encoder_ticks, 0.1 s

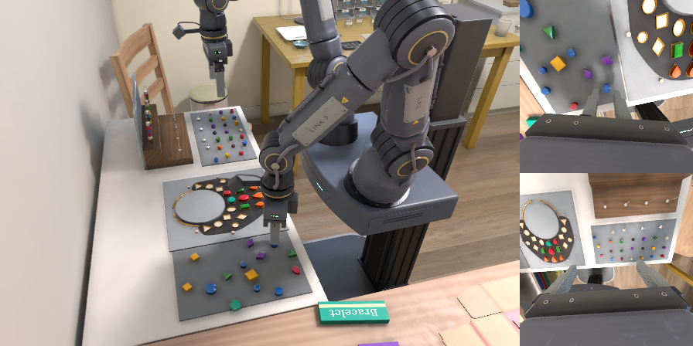R joints -12 12 6 99 -21 77 24, 408 -178 1035, 0 0 -100, 0 -100 0, 110. L joints 0 20 -2 125 -32 39 3, 358 232 844, 0 0 -100, -35 -94 0, 26. Torso joints 463. Camera 555 830 1497, -21 -77 -61, -97 26 0
1910,2185,2111,3169,1812,2921,2319,110,2046,2281,2021,3467,1682,2487,2087,26,463

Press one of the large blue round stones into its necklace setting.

1910,2185,2111,3169,1811,2921,2319,110,2049,2297,2016,3470,1671,2468,2084,26,463
